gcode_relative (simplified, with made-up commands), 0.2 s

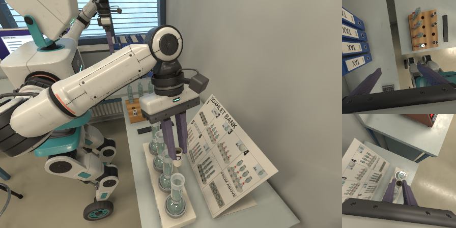R 427 -564 333, 7 -24 -97, -97 -26 -1, 24. L 300 299 352, 0 0 -100, 0 -100 0, 128. Base. Camera 322 -805 672, 25 73 -63, 95 -31 2

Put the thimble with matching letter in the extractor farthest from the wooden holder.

T1 G91 G1 X-6.0 Y-19.7 Z-9.2 A-0.1 B0.1 C-0.3 S0.2
